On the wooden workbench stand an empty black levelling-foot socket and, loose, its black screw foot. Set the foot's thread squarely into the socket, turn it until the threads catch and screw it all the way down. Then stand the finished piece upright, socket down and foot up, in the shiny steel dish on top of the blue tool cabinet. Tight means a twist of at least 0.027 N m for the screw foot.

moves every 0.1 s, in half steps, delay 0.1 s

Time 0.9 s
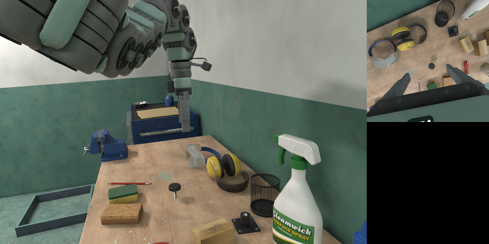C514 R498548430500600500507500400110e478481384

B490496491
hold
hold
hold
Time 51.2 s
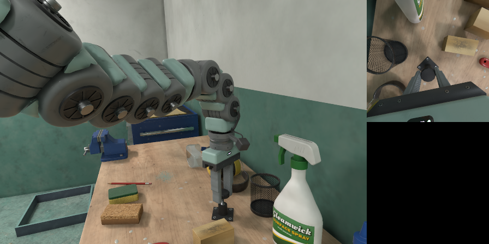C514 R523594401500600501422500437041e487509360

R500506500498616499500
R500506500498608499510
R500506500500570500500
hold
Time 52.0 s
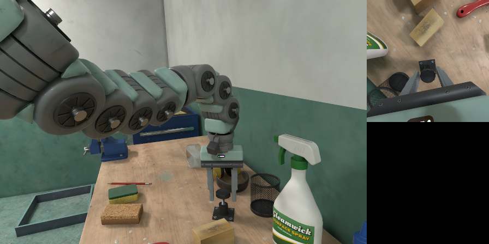C514 R523595401500600500401500516051e484514362

R499498502500454500500
R500496500500414500500e507484495
R500496500500392500500
R502494501500386500500
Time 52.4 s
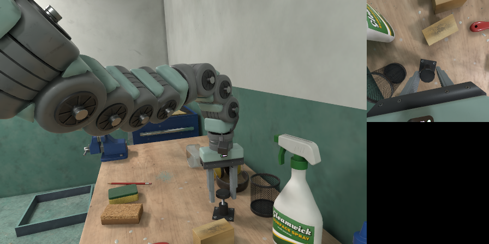C514 R523595401500600500403500475051e484513362

R499498502500386500500
R503498500500386500500
R499498502500386500500
R503496502502386501500e554456474
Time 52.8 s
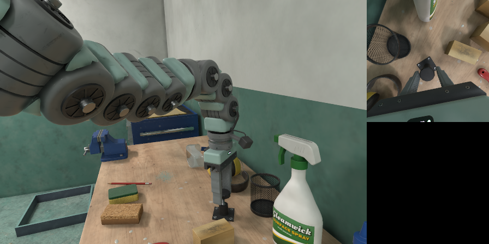C514 R523594401500600500453500412051e488509360

R500500500502386501500
R502500497500388500500
R497502498499388502500
R498498499500388503500
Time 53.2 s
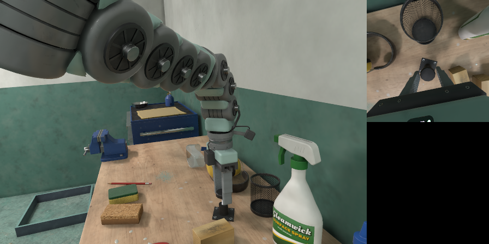C514 R523594401501600500533500406051e499499356

R500498500500386503500
R500500500500386500500
R500500503500386500500
R498500499499388502500
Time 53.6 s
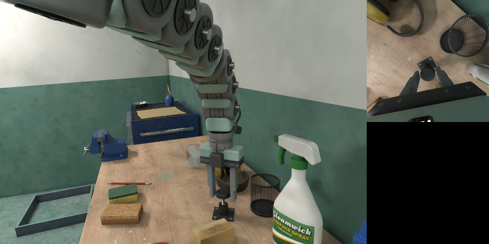C514 R523594401501600500592499460051e505491358

R500498500500388500500
R499500502502386501500
R500500500500386500500
R499500502500386500500
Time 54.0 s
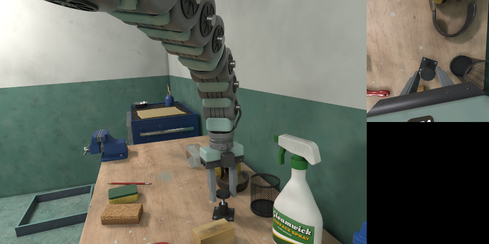C514 R523594401500600500592500539051e506488360

R500500500500386500500
R500500500500386500500
R500500500500386500500
R500500500500386500500
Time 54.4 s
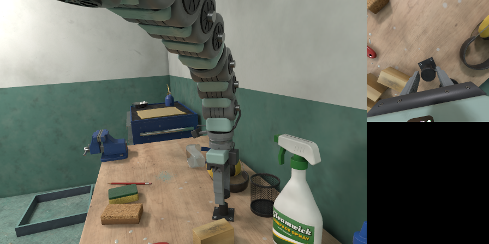C514 R523594401500600500533500594051e506487360

R500500500500386500500
R500500500500386500500
R501500498500386500500
R501500498500394500500
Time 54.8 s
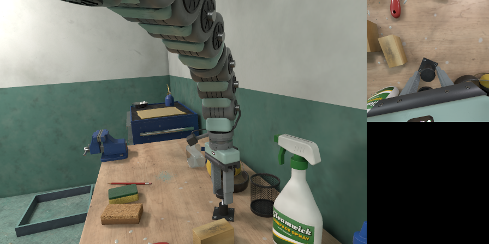C514 R523594401500600500454500589051e506487361

R500498500500432500500
R500500500500474500500
hold
R500500500500500500482
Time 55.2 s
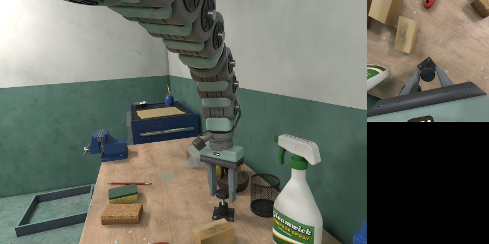C514 R523594401500600500422500563051e506486361

hold
hold
hold
hold
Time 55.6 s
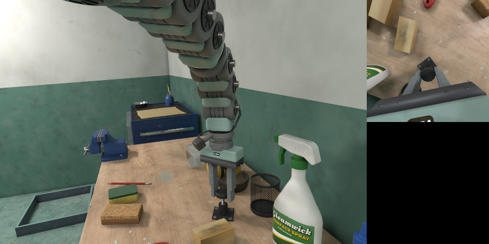C514 R523594401500600500422500563041e506486361

hold
hold
R500500500500500500490
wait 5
R500502500500536500500
R500504500500572500500
R501506498500598500500
R501506498500610500500
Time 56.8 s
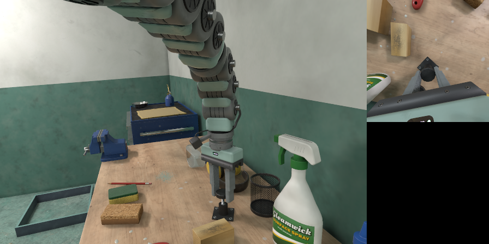C514 R523594401500600500440500580040e506486361

R501506498500616500500e500508497
R501506498500616500500
R501506498500616500500
R500506497500616500500
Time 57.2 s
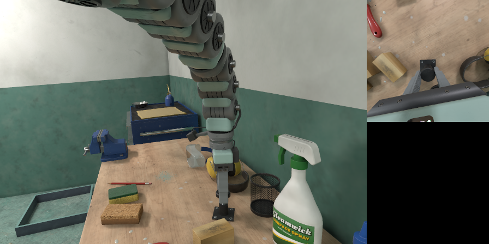C514 R523594402500600500516500599040e506487360

R500506497500618500500e499514494
R500506497500618500500
R498506499500616500500
R498506499500616500500
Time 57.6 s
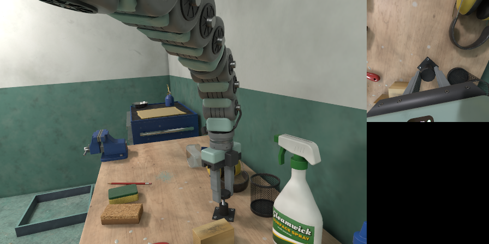C514 R523594401500600500584500554040e506488359

R498506499500616500500
R497506498500616500500
R496506499500616500500e487524490
R496506499500618500500
